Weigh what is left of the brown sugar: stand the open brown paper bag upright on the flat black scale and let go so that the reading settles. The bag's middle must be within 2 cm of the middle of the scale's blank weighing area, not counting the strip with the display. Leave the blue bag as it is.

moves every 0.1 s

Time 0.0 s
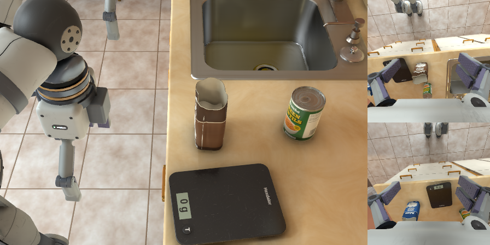C549 R465624342500600500509500600120e426587290 L472616417500600500509500600120e427589458

hold
L506503497500499497500
L516507492500499493500
L526513486500498489500
L533519483499497486500e511506499
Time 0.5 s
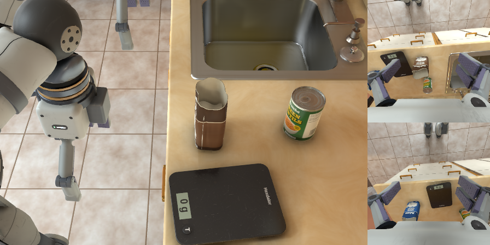C549 R465624342500600500509500600120e426587290 L479620413511599500507499600120e428589457

L536523483499496484500e515512503
L536525484499496483500e517516505
L535526484499496483500e518518505
L534528484499497483500e517517503
L533529485499497482500e513513502
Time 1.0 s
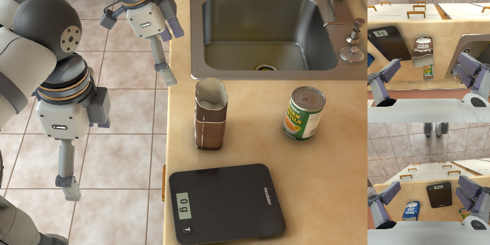C549 R465624342500600500509500600120e426587290 L498634405538592502500498600120e437596458

L532531486499496482500e510511501
L528526488498497484500
L522523491499498488500
L513512494499499492500
hold
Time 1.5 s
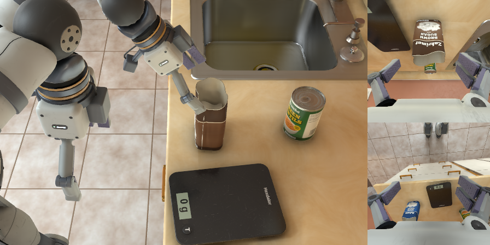C549 R465624342500600500509500600120e426587290 L509645400557582503495500600120e441600456

L501501500
hold
hold
hold
L503512499
L507524499
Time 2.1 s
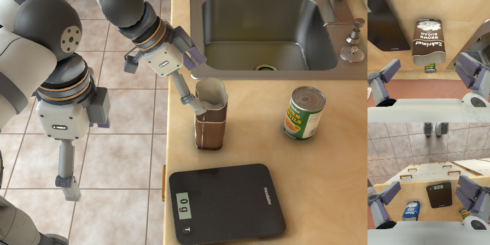C549 R465624342500600500509500600120e426587290 L509646400557582503495500600120e442600457

L510534500
L510536500e511515502
L508533501
L507526501500500499493
L505518500
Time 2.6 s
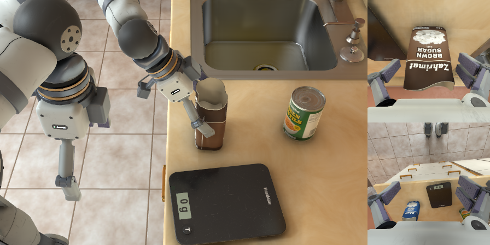C549 R465624342500600500509500600120e426587290 L514663400557582503495500600120e447606456

L503512499
L501506500
hold
hold
L500500500500500500460
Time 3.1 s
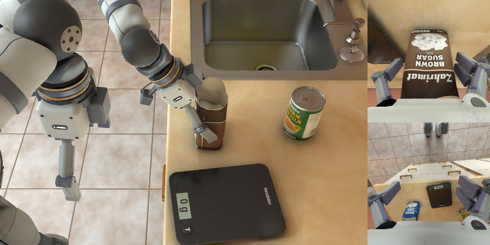C549 R465624342500600500509500600120e426587290 L515666400558582503495500600113e448607456

hold
hold
L502503500500500501500
hold
hold
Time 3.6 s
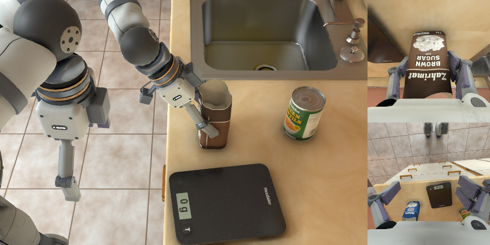C549 R465624342500600500509500600120e426587290 L515665400558582502496500600080e448607456

L501503501500500501491
hold
hold
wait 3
L501494500
L501484498
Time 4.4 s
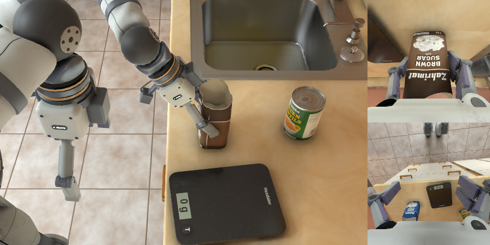C549 R465625342500600500509500600120e426587290 L515665400557582502496500600080e448607456

L503471490500502500500
L504466480500503499500e500488486
L506470467500504498500e507491476
L509479458500505498500
L510487452500506499500
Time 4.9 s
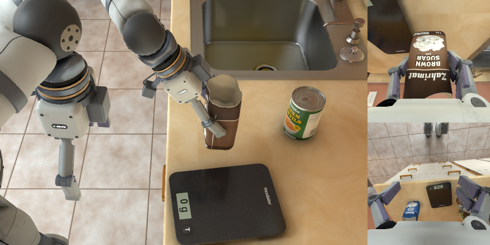C549 R465624342500600500509500600120e426587290 L518652388557582500501500600080e450602446

L510494451500506499500
L510498452499506498500
L511501453499506498500e512507461
L509506458499505499500e512512467
L507510466500504499500e508511472
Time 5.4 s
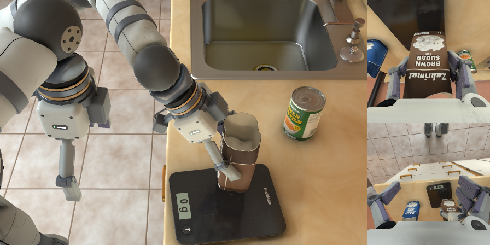C549 R465624341500600500509500600120e426587290 L524653363556583494511500599080e457605425

L505510479
L502510490
L500506497
hold
hold
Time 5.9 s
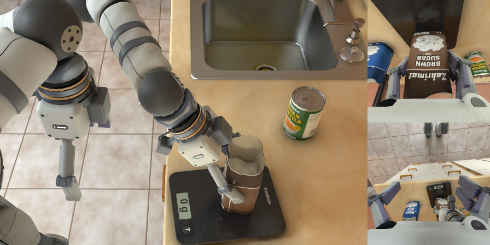C549 R465624342500600500509500600120e426587290 L525658357557582493513500599080e458607419

hold
L500498500
L500500500
L499503500
L499504500
L499504500
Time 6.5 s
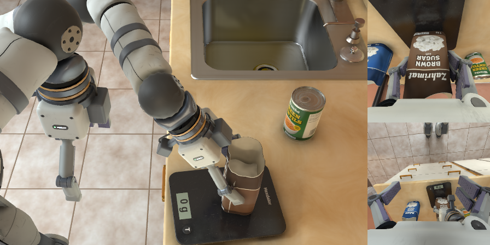C549 R465624342500600500509500600120e426587290 L525659357557582493513500599080e458608419

L499504500
L499504500
L499502500
L499500500
L499500501
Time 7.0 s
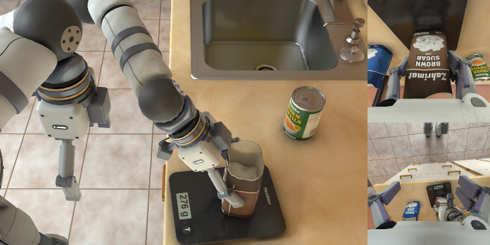C549 R465624342500600500509500600120e426587290 L525661357557582493513500599080e459608420

hold
hold
hold
L500501500501500501540
hold
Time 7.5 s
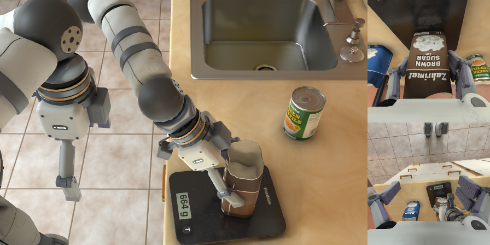C549 R465624342500600500509500600120e426587290 L525661357557582492513500599080e459608420

hold
hold
hold
L500499500500500500500
hold
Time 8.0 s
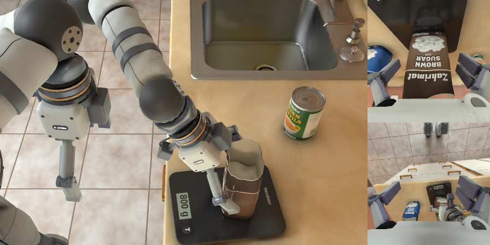C549 R465624342500600500509500600120e426587290 L525661357557582492513500599120e459608420

L499497500
L497487500
L495473500
L493458501e492486500
L492450501e489483498
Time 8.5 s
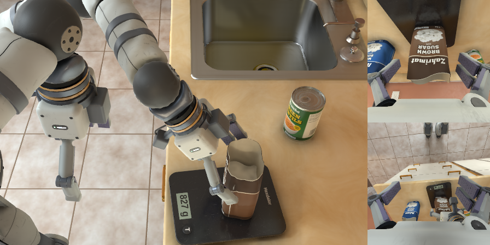C549 R465624342500600500509500600120e426587290 L523651357557582492513500599120e456604420

L494446501e488483495
L494446501e488483490
L495455501e490488490
L496465500
L498480500
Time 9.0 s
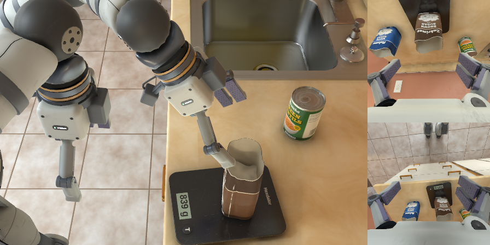C549 R465625342500600500509500600120e426587290 L520627358556582492513500599120e451597416

hold
hold
L501501500
hold
hold
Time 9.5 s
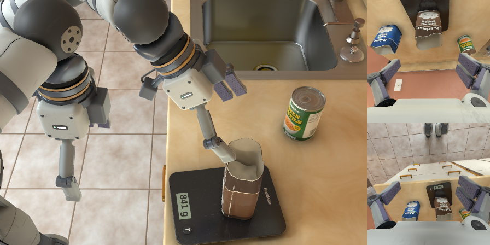C549 R465624342500600500509500600120e426587290 L520625358557582492513500599120e450596415

hold
hold
hold
hold
hold
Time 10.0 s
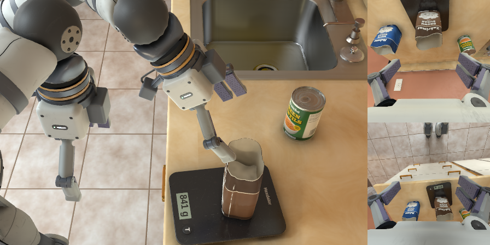C549 R465624342500600500509500600120e426587290 L520625358557582492513500599120e450596415

done
